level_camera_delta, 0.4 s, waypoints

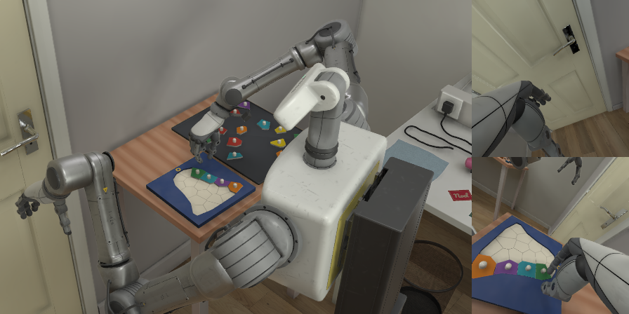R -57 1280 1566, 0 100 0, -82 0 -57, 8, tips 16 33 134, 17 68 136, 6 47 79, -11 44 70. L -417 1117 1118, 0 100 0, 86 0 -51, 104, tips 9 10 133, 25 -112 135, 6 -113 135, -11 -113 131. Base. Camera 1341, 2 63 78, 100 -3 0

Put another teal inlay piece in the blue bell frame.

R583506571500559500499t500500500i500500500m500500501r500500501 L501499500500500500500 B500500500
